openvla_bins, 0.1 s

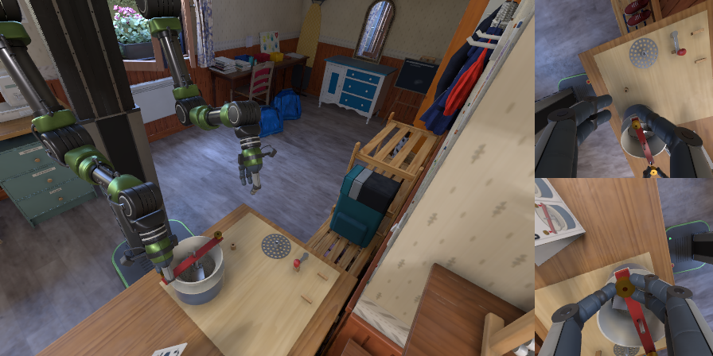R -283 261 702, -13 75 65, -60 -58 55, 16, tips 0 -17 144, 12 16 145, -12 15 145. L -57 25 834, -9 75 65, 43 62 -66, 32, tips 0 25 145, 12 -24 147, -12 -24 146. Base. Camera 1654, 7 -78 -62

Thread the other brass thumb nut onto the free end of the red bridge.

128 130 129 128 128 128 1 128 126 129 128 128 129 128 129 129 128 128 128 128 128 128 65 128 128 128 128 128 128 128 128 128 128 128 128
